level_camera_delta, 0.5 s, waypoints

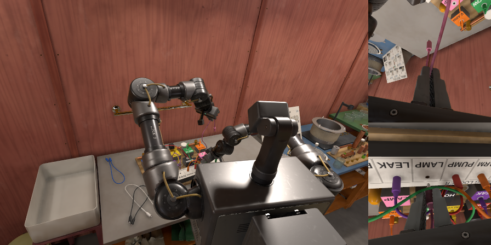R 177 820 938, -39 83 40, -71 0 -70, 11. L 183 537 959, 37 77 52, -82 0 58, 3. Camera 922, 4 51 86, 100 -7 0

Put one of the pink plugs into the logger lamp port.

R500521500501500501489 L500500500500500500497
